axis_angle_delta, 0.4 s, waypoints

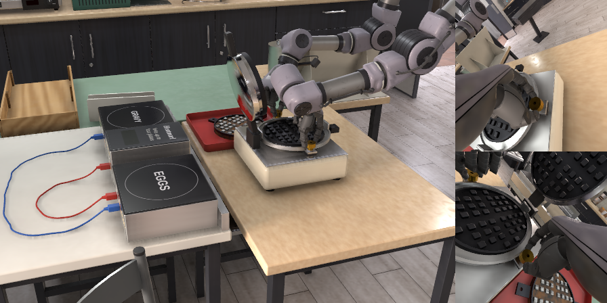R 483 -141 131, 0 1 -100, 88 47 0, 11, tips 11 28 124, 22 64 125, 5 43 65, -12 41 58, -27 38 53. L 474 93 131, 0 0 -100, 80 60 0, 11, tips 12 -28 124, 22 -65 125, 5 -44 67, -12 -41 59, -27 -38 54. Base. Camera 1026 1271 747, -23 -86 -45, -96 26 0

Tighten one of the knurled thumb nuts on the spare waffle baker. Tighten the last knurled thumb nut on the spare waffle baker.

right position: 0.2 0.4 -0.1; rotation: 0.00 0.00 1.00 51.6; gripper: 1.5; thumb: 0.1 -0.3 0.0; index: 0.0 0.4 0.0; middle: 0.0 0.0 0.0; ring: 0.0 0.0 0.0; little: 0.0 0.0 0.0
left position: 0.2 0.3 -0.1; rotation: 0.00 0.00 1.00 48.9; gripper: 1.2; thumb: 0.1 0.1 0.0; index: 0.0 -0.1 -0.1; middle: 0.0 0.0 0.0; ring: 0.0 0.0 0.0; little: 0.0 0.0 0.0
base: 0.0 0.0 0.0
